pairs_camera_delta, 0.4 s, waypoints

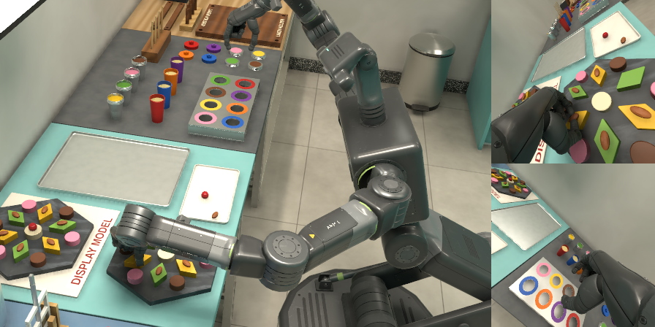R -17 -342 1923, -7 80 59, -100 -5 -5, 32, tips 15 14 124, 15 79 126, 6 44 74, -10 40 66, -21 39 59. L -251 218 1534, -8 80 59, 29 59 -76, 2, tips 18 -33 107, 19 -57 108, 7 -44 69, -10 -41 61, -21 -40 55. Base. Camera 1139, 7 -80 -60

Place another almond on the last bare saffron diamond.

R: position x=+0 y=+0 z=+0 rotation rx=+0.1 ry=+0.0 rz=+0.0 grip=-1 thumb thumb_x=+0 thumb_y=+0 thumb_z=+0 index index_x=+0 index_y=+0 index_z=+0 middle middle_x=+0 middle_y=+0 middle_z=+0 ring ring_x=+0 ring_y=+0 ring_z=-1 little little_x=-1 little_y=+0 little_z=+0 | L: position x=+0 y=+2 z=+1 grip=-2 thumb thumb_x=-1 thumb_y=-1 thumb_z=+0 index index_x=+0 index_y=+1 index_z=-1 middle middle_x=+0 middle_y=+0 middle_z=+0 ring ring_x=+0 ring_y=+0 ring_z=+0 little little_x=+0 little_y=+0 little_z=+0 | base forward=+0 left=+0 turn_left=+0.0
